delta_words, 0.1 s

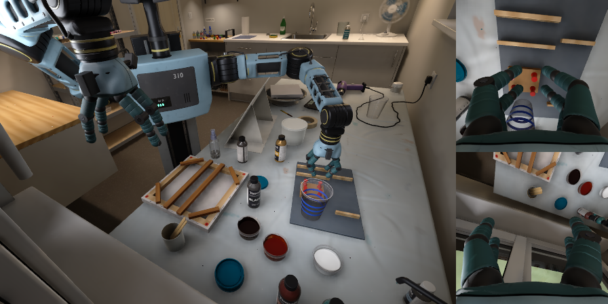R -203 195 360, 0 100 0, 99 0 -17, 112, tips 19 -66 131, 19 66 131, -19 66 131, -19 -66 131. L 300 514 598, 1 100 8, 97 1 -24, 29, tips 18 23 131, 19 -23 131, -19 -23 131, -19 23 131. Base. Camera 602, -3 57 82, 100 6 0

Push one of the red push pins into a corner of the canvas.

R right 0i500500500m500500500 L right 9 down 9 cw 4 close 1t500500500i500500500m500501499r500499500 B500500500
